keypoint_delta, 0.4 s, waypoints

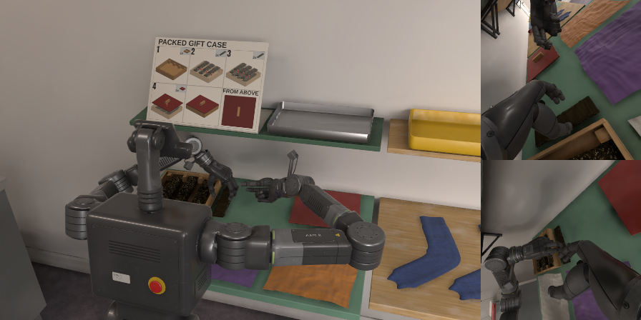R -17 858 1304, -97 10 22, 24 64 73, 63, tips 15 7 124, 24 86 125, 7 86 125, -10 40 66, -21 39 60. L -112 972 1421, 0 100 0, -97 0 25, 50, tips 15 -14 125, 24 -79 125, 6 -79 126, -10 -40 66, -21 -39 59. Base. Camera 1788, -2 50 86, 100 5 0

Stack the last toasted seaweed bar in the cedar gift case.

R500500500501503503499497497t500500500i500500501m500500500l500500500 L500539499502501500502500500t500500500i500500500m500500500r500500499l500500500
